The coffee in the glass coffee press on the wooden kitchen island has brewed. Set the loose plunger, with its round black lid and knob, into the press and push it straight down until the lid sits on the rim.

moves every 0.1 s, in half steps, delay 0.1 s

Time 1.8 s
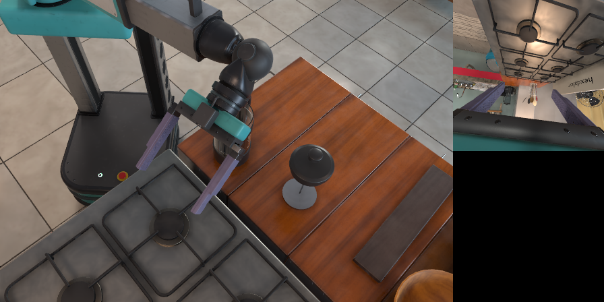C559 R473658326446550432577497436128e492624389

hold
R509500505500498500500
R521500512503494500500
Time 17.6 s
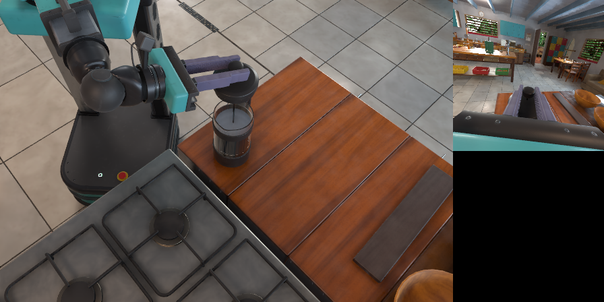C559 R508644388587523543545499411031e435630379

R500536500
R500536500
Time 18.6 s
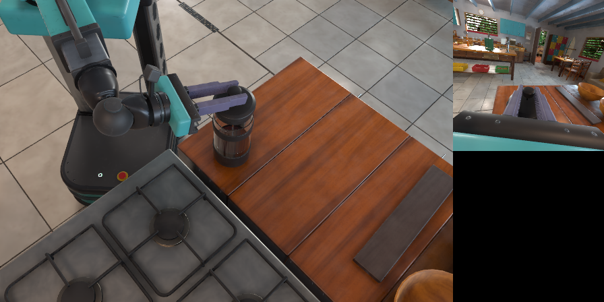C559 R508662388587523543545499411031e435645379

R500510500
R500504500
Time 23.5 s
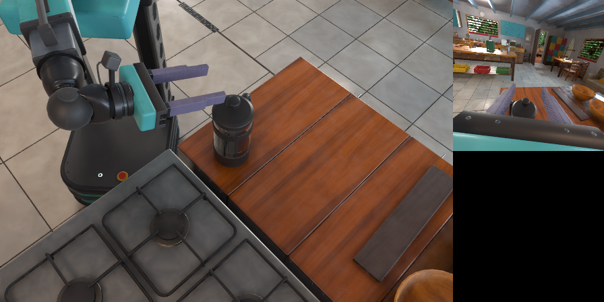C559 R494646381587523543545499411070e424631374

done
